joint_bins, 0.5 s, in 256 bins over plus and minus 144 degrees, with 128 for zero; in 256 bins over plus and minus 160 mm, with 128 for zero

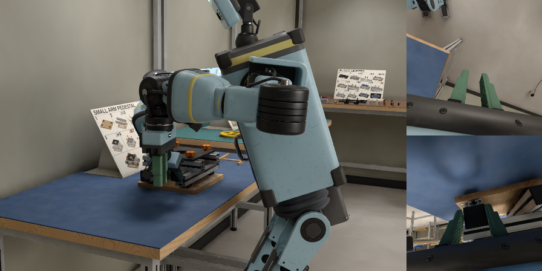R joints 106 8 -119 103 -78 100 29, 305 -133 77, -28 -63 -72, 91 -41 1, 39. L joints 114 94 -92 134 92 -93 26, 302 415 212, 0 0 -100, 23 97 0, 22. Torso joints 466. Base. Camera 191 1578 525, 1 -98 -17, -100 -1 1

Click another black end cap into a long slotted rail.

127 128 128 128 127 127 128 67 128 128 128 128 128 128 128 50 128 128 128 128
